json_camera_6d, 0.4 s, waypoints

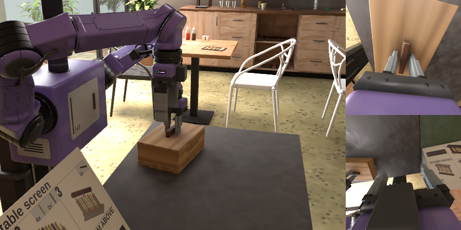R -14 -14 965, -1 93 36, -25 34 -91, 94. L 0 53 1410, -1 94 35, 90 16 -41, 32. Base. Camera 657, 1 -93 -36
{"right": {"position": [-0.014, -0.014, 0.965], "rotation": [0.968, 0.095, -0.232, -0.251, 0.343, -0.905], "gripper": 0.094}, "left": {"position": [0.000, 0.053, 1.410], "rotation": [0.436, -0.315, 0.843, 0.900, 0.160, -0.405], "gripper": 0.032}, "base": [0.000, 0.000, 0.000]}

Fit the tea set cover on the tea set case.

{"right": {"position": [-0.014, -0.015, 0.965], "rotation": [0.968, 0.094, -0.233, -0.251, 0.343, -0.905], "gripper": 0.094}, "left": {"position": [0.000, 0.038, 1.405], "rotation": [0.442, -0.318, 0.839, 0.897, 0.166, -0.410], "gripper": 0.032}, "base": [0.000, 0.000, 0.000]}
